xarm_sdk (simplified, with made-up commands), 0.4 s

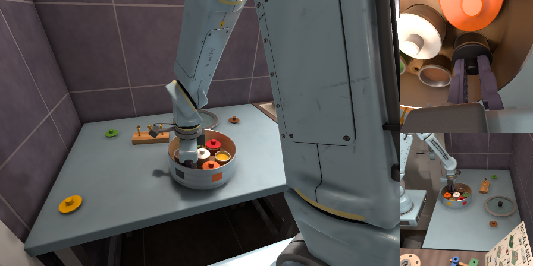R 409 105 60, 0 1 -100, -97 22 0, 14. Camera 17 188 402, 81 -24 -53, -28 -96 0
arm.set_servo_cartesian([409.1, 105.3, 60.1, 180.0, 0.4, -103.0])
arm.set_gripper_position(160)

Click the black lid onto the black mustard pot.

arm.set_servo_cartesian([409.0, 106.4, 59.0, 180.1, -0.1, -102.5])
arm.set_gripper_position(280)
